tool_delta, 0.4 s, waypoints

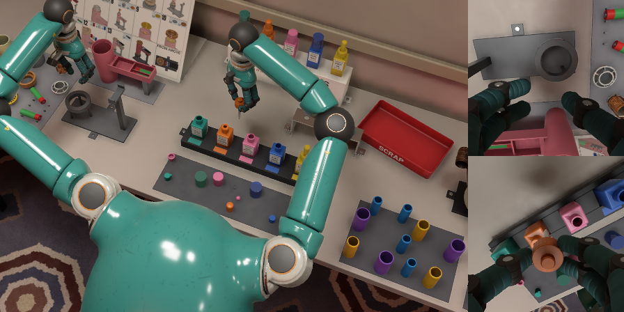R 38 1317 1042, -1 100 -2, 64 -1 -77, 21, tips 0 -20 145, 12 18 147, -12 18 147. L -411 1337 1146, 0 100 0, -86 0 50, 28, tips 0 23 146, 12 -22 147, -12 -22 146. Base. Camera 1520, 1 84 55, 100 -2 0

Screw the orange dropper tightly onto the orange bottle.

R463481515501500490485t500509497i500494498m500494498 L500500500500500500501t500500500i500500500m500500500 B500500500
